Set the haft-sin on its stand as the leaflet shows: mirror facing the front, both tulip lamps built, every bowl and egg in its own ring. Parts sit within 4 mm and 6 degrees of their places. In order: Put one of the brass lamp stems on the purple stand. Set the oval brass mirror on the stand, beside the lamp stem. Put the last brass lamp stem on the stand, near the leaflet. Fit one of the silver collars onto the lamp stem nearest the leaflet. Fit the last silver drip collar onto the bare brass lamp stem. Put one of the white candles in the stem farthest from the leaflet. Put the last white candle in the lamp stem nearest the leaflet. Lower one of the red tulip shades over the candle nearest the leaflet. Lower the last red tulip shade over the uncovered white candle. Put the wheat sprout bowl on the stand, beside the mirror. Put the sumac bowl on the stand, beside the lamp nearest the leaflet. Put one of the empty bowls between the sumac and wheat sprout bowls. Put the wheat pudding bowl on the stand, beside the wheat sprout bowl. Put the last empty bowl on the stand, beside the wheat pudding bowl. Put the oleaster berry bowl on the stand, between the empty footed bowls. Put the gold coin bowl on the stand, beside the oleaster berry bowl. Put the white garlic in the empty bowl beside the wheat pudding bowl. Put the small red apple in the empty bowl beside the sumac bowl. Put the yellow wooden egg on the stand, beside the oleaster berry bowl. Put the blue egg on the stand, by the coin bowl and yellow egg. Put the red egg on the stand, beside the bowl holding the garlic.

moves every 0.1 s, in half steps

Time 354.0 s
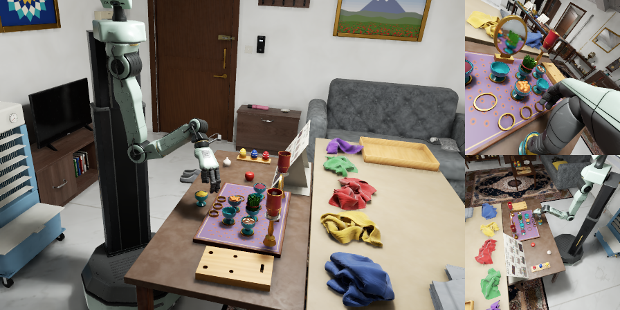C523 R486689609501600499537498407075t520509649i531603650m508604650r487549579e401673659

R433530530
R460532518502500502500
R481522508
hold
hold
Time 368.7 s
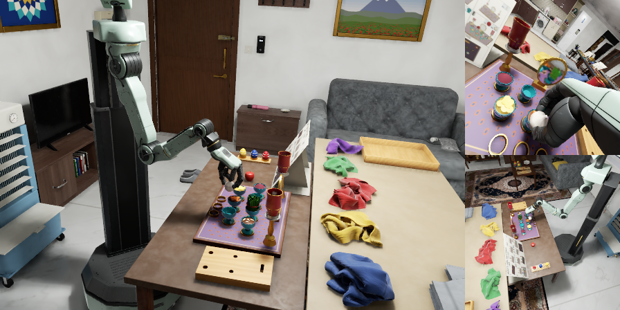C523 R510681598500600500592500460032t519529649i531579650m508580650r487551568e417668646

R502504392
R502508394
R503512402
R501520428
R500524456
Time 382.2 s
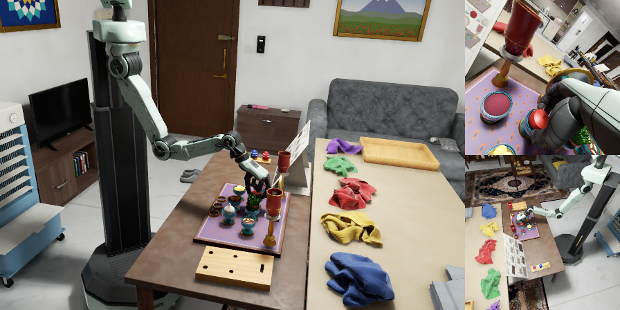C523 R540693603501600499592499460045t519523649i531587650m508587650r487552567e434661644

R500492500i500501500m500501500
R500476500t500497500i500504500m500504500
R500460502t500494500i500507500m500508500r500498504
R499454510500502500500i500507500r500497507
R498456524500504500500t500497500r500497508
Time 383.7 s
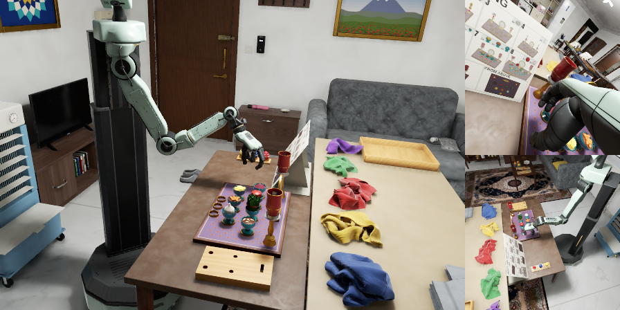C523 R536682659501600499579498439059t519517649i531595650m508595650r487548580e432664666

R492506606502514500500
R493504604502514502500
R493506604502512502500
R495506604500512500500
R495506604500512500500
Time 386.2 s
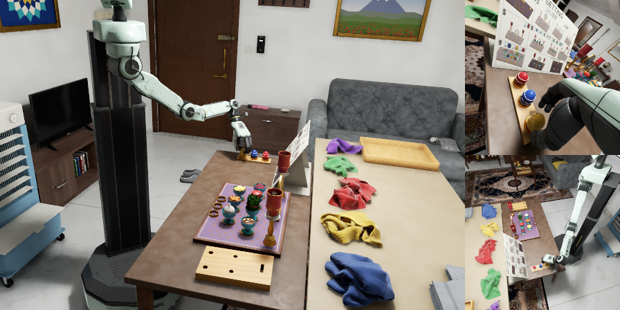C523 R530702748500600500549500413053t519521648i530593650m508593650r487549579e447636716

R500530500t500498500i500500501m500500501r500500501
R500516500
Rm500501500
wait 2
Rt500503501i500496500m500495500
Rt500505501i500494500
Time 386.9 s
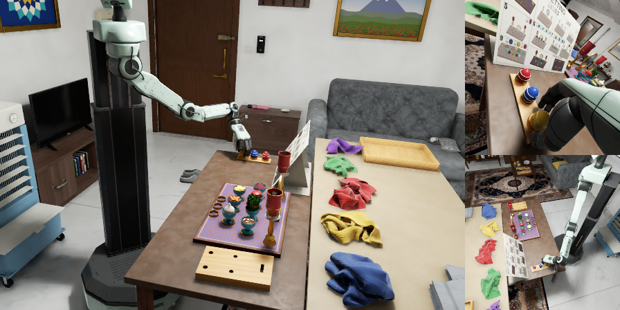C523 R530705749500600500549500413053t519520648i530592650m508592650r487548579e447636717

Rt500505500i500494500m500495500
Rt500505500i500494500m500494500
Rt500505500i500494500m500495500
Rt500504500i500494500m500495500
Rt500505500i500493500m500494500
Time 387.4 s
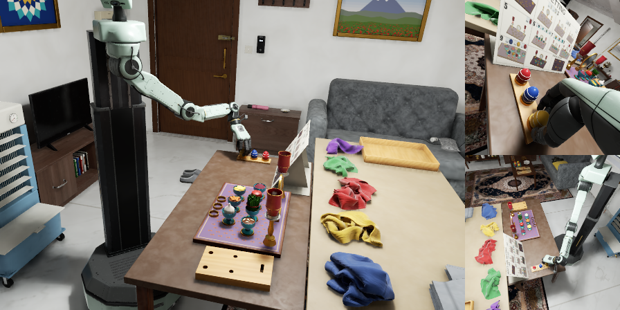C523 R530705749500600500549500413037t520527649i530583650m508584650r487548580e447636717

Rt500501500i500496500
Ri500499500m500498500
Rt500507499i500496499m500499499
Rt501512497i500494498m500497498r500500497
Rt501516497i499492498m499495498r500500496
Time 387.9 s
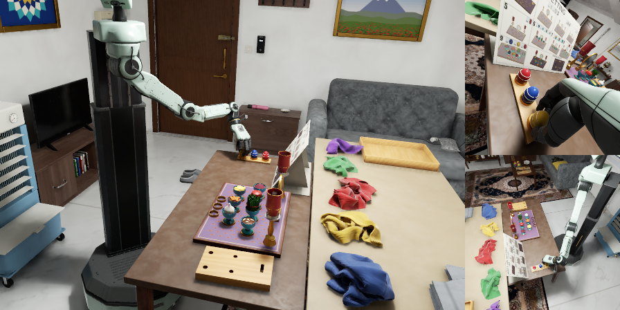C523 R530705749500600500549500413032t519529649i531580650m508580650r487548578e447636717

hold
R500500500i499491498m500494498r500500497
Rt502514497r500500497
Rr500500497
Rr500501497
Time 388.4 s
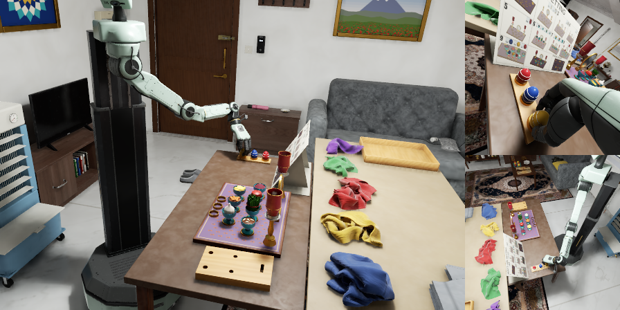C523 R530705749500600500549500413031t519530649i532580651m508580649r487549573e447636717

R500490500r500501497
R500474500
R497464486r500501497
R491462463
R486468438500502500500
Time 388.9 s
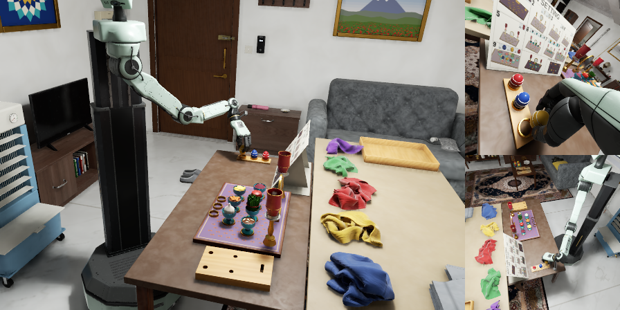C523 R529697743500600500549500413031t519530649i532580651m508580649r487550569e445640713

R483476418500504500500r500501498
R480484406500506502500
R479490398500506502500
R478492394498506500500
R478494392498506500500
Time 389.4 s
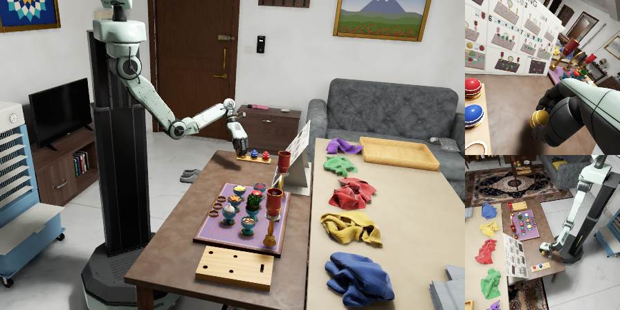C523 R523693717501600501545500410031t519530649i532580651m508580649r487551567e437655697

R478496392498506502500
R478496392498506502500
R478494394498506500500
R478494394498506500500
R478496394498506500500
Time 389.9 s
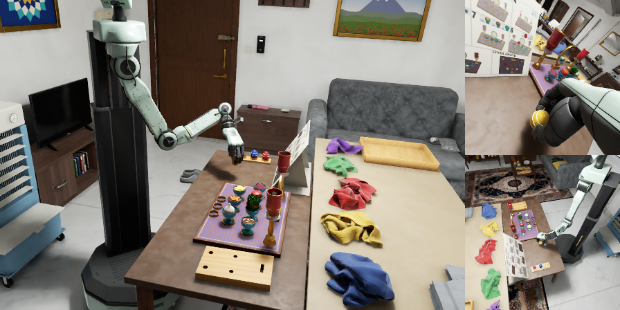C523 R517691687500600501540500408031t519530649i532580651m508580649r487551567e428664682

R478496394498506500500
R478494394498506502500t503514497r500501500
R478494394498506502500
R477496396498506500500
R477496396498506500500
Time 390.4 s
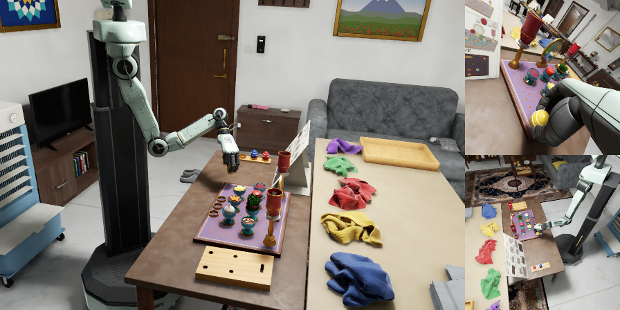C523 R510690657500600501535501406031t520530649i532580651m508579649r487552567e420669670

R477494396498506500500
R478494394498506500500i498490497m500496499
R480494394498506500500
R477494396498506500500
R477496396498506500500
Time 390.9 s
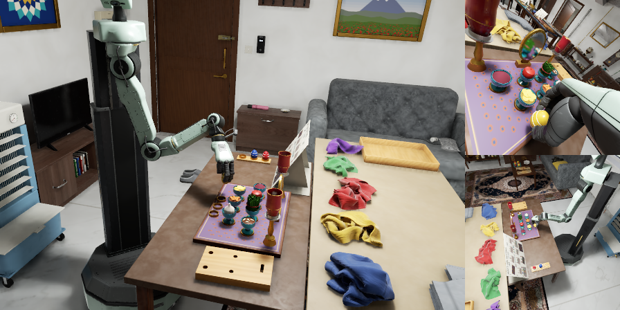C523 R504688628500600501530501405031t520529649i531579650m508579650r487552567e415670662

R479500396498504500500
R479508396498504500500
R479522402498506500500
R482534414498506500500
R489540447
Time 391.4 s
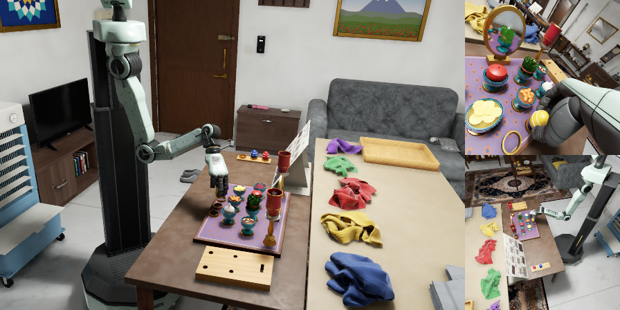C523 R499694601500600501526501403031t520529649i531579650m508579650r487552567e413671655

R494540477
R499524494
hold
hold
hold
hold
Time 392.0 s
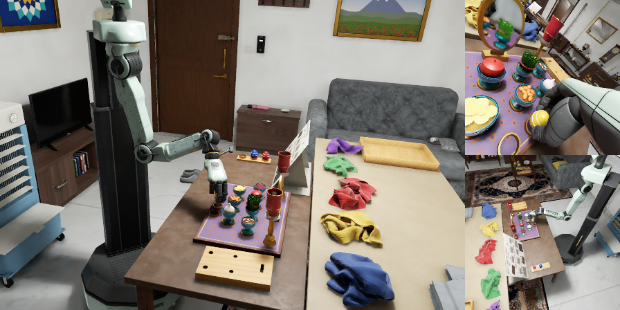C523 R498698600500600500526500403031t520529649i531579650m508579650r487552567e410671655

R498504502496500502500
R496506502
R496508502498500502500
R498510500
R500512500
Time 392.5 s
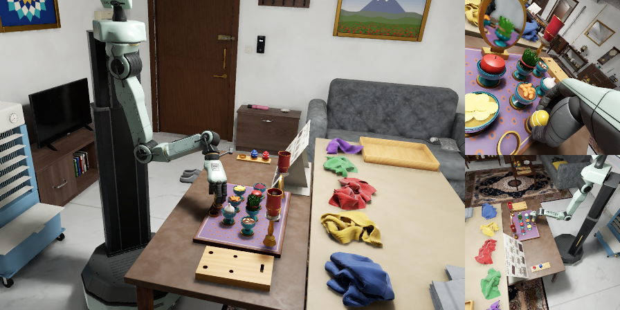C523 R498700600499600498526498403031t520529649i531579650m508579650r487552567e409672656

R500512500
R500510500
R500510500
R498508500
R498504500
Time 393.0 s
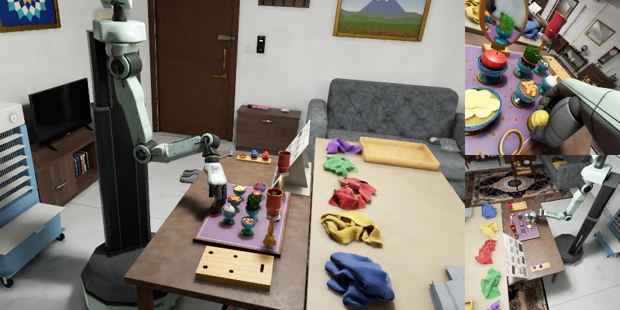C523 R498703600499600498526498403031t520529649i531579650m508579650r487552567e409672656

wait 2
R500502500t500507499i499495499m500498500
R500504500t500499500i500499500m500499500
Ri500501500m500501500
hold
R500502500t500499500i500501500m500502500
Ri500501500
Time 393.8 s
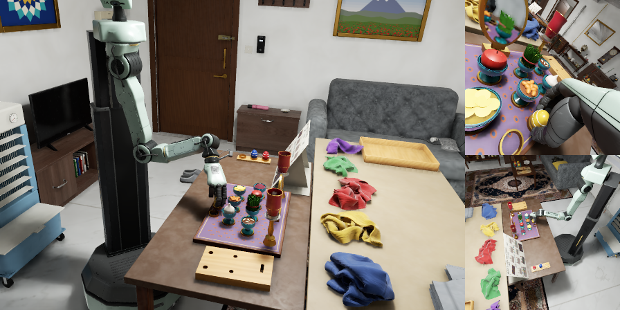C523 R498703600499600498526498403035t520527649i532581651m508581650r487552567e409672656

R500496500t500496500i500505500m500505500r500500501
R500490500t500492499i499511499m500509500r500498505
R500476500t500491499i499512499m500510500r500499506
R500460500t500495500i499507500r500499506
R502448502t500499500i500502500r500499506
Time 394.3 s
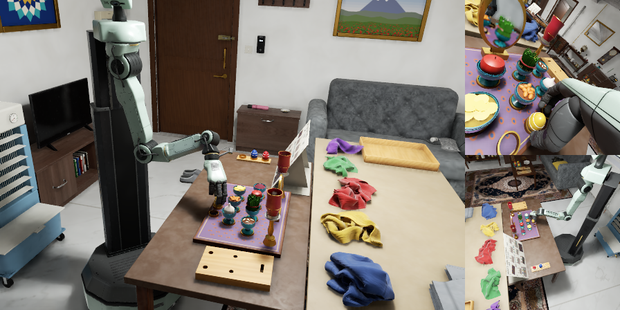C523 R498698600499600498526498403055t520519648i531593650m508591650r487551573e410671656

R503446510500496500500r500499505
R513454535498486500500m500501500r500498505
R520466562496476502500
R527480581494470503500
R530490591494468503500
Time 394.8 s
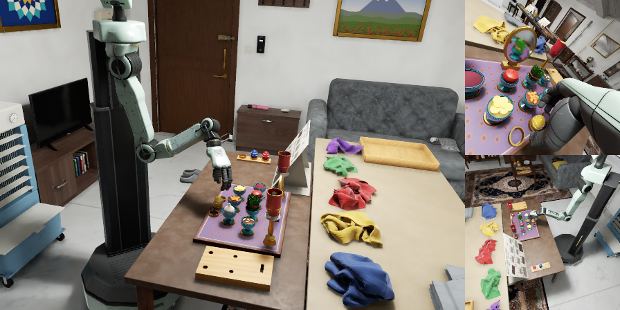C523 R502687612499600494541495409054t520519649i531593650m508593650r487548579e412671658

R532496593494466503500
R532498593496464504500
R530500593496464504500
R530502593496464502500
R532502593496464502500
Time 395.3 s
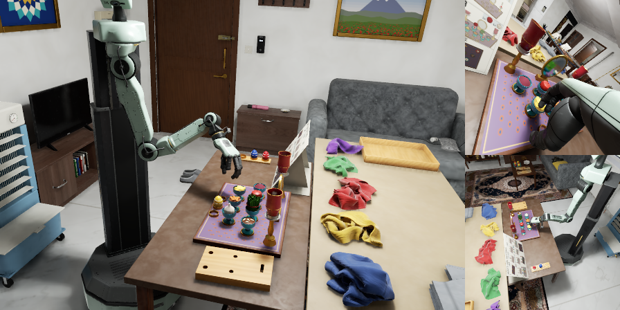C523 R510686638499599487569491428054t520519649i531593650m508593650r487548579e411671663

R532502593496466502500
R530502593496466502500
R530502593494464503500
R532500593496464504500
R532500593496464502500
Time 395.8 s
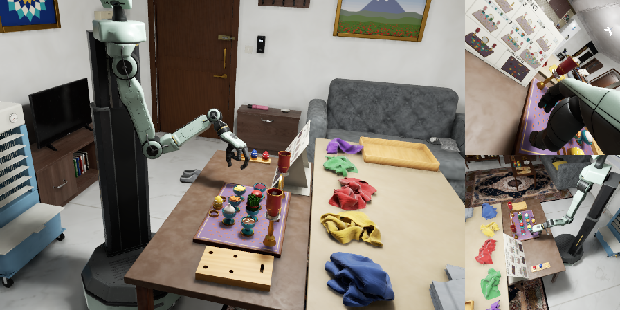C523 R519687664501598480589490456054t520519649i531593650m508593650r487548579e414671669

R530502593496464502500
R530502591496464502500
R530500591496466502500
R532500593496466502500
R532502593496464504500
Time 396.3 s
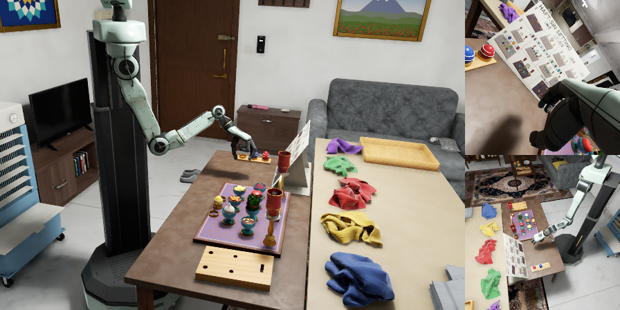C523 R528687690506597475599491489054t520519649i531593650m508593650r487548579e420668675

R532502593496464504500
R530500591496464502500
R530500591496464502500
R530500593496464502500
R530500593496464502500
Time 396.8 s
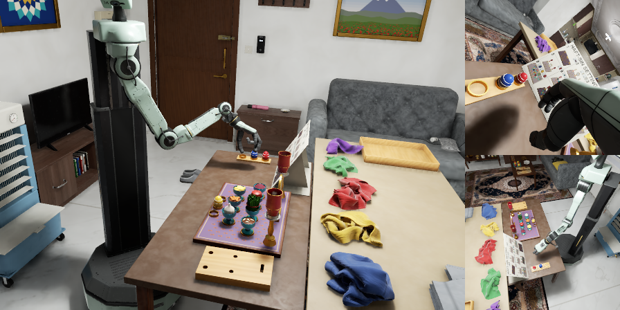C523 R536687716512595472597494524054t520519649i531593650m508593650r487548579e429663684

R532502591496466502500
R532504591496466502500
R530508589496466502500
R527514583496468502500
R520520562498476502500
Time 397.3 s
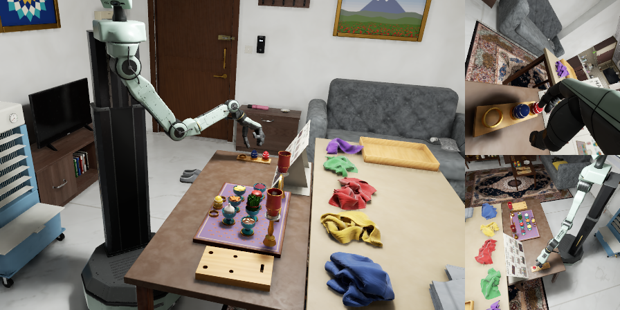C523 R545689741519594471585500553054t520519649i531593650m508593650r487548579e439655694

R513522537500484500500
R507514515
hold
hold
hold
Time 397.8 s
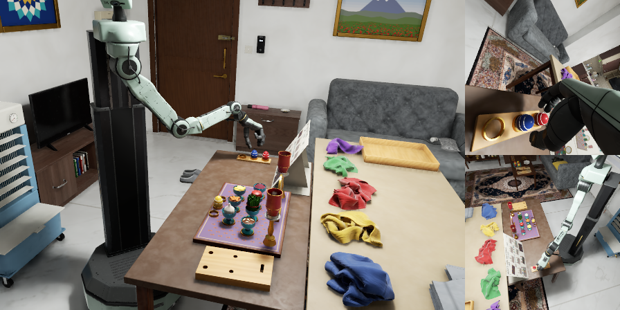C523 R546692746521594472581500559054t520519649i531593650m508593650r487548579e441653696

R500514498
R500530496
R500542496500498500500
R500548498
R500544500
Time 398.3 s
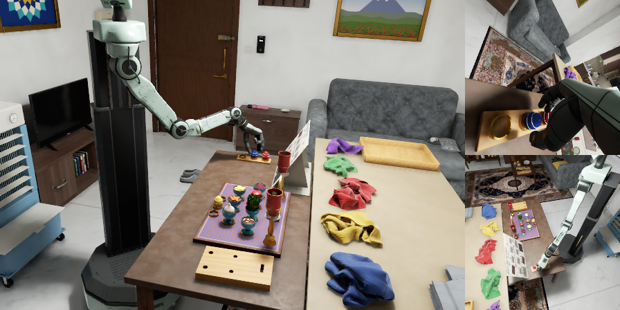C523 R546701745521594472580500560054t520519649i531593650m508593650r487548579e440654695

R500532500
R498516500502500500500
R498506500
hold
hold
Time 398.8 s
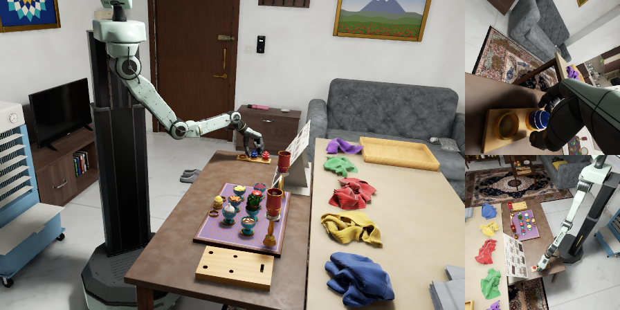C523 R546705745521594473580500560054t520519649i531593650m508593650r487548579e440654695

Rt500502500i500498500m500498500
Rt500505500i500495500m500495500
hold
Rt500504500i500495500m500495500
Rt500504500i500495500m500495500
Ri500495500m500495500
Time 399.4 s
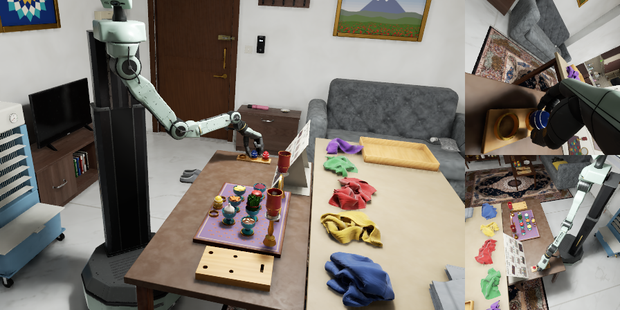C523 R546705745521594473580500560041t520525649i531585650m508585650r487548579e440654695

Rt499504500i500495500m500495500
Rt499504500i500495500m500495500
Ri500495500m500495500
Rt500499500i500501500m500495500
Rt501501500i500499500m500499500
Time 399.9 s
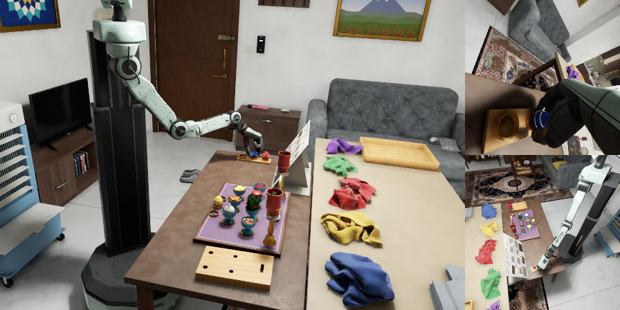C523 R546705745521594473580500560035t519526649i531582650m508579650r487548579e440654695

Rt501507499i499497499m500499499r500500499
Rt501513498i499494499m500497498r500500496
Rt501511498
Rm499496499r500500496
Rt501510498i499494499r500500497
